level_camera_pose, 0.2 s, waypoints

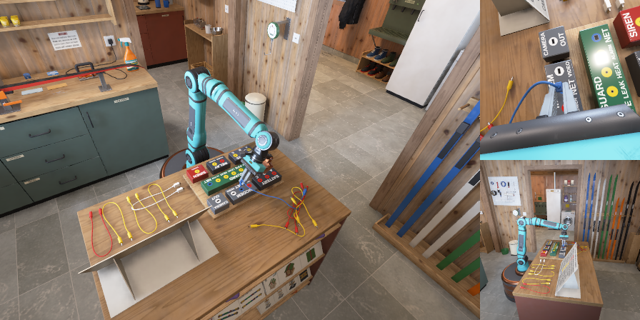R 52 869 808, -43 85 -29, -57 0 82, 12. Base. Camera 979, 3 67 74, 100 -4 0
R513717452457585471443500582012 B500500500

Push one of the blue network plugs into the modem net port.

R513718452456585470443500582000
